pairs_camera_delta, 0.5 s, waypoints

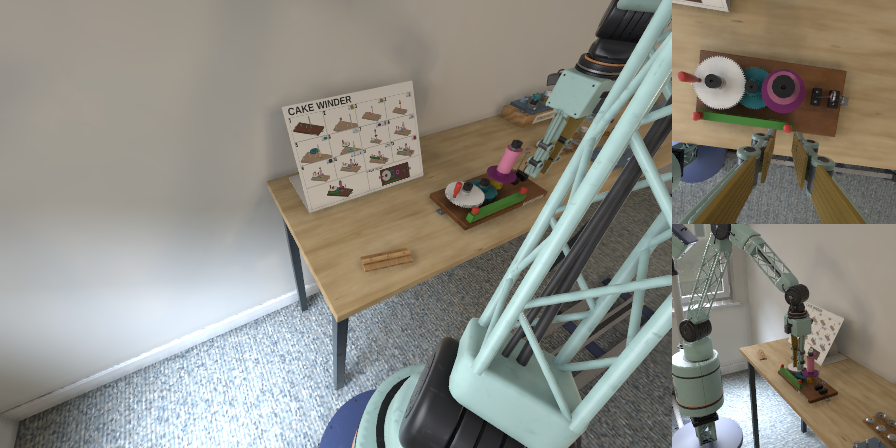R 551 -158 774, 1 68 74, 90 -33 30, 28. Base. Camera 608, 0 -68 -73

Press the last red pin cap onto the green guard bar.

position x=-9 y=-53 z=-79 rotation rx=-0.4 ry=-0.3 rz=+0.3 grip=+32 | base forward=+0 left=+0 turn_left=+0.0
